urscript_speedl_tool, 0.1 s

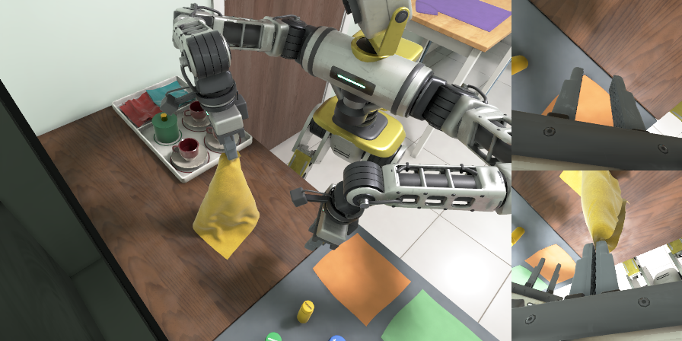R -25 490 463, 17 98 -4, -35 10 93, 2. L 154 629 355, -21 98 7, 30 0 95, 31. Base. Camera 750, 4 76 65, 100 -5 0

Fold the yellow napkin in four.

speedl(in_tool([0.005, -0.016, 0.000, -0.01, 0.12, 0.61]), a=5) # right
rq_move(245) # right
speedl(in_tool([-0.006, 0.006, 0.000, -0.05, 0.04, 0.11]), a=5) # left
rq_move(183) # left
set_base([0.000, 0.000, 0.00])
